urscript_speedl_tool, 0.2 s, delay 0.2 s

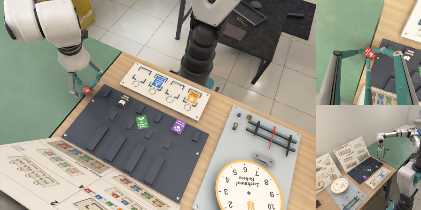R -226 610 417, -9 99 8, 75 12 -66, 30, tips 0 -21 200, 19 11 200, -19 11 200. Camera 644, 3 87 50, 100 -4 0

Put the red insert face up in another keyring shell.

speedl(in_tool([0.036, 0.026, -0.019, -0.03, -0.10, -1.13]), a=5)
rq_move(215)
set_thumb([0.000, 0.000, 0.000])
set_index([-0.004, 0.000, -0.005])
set_middle([0.000, 0.000, 0.000])
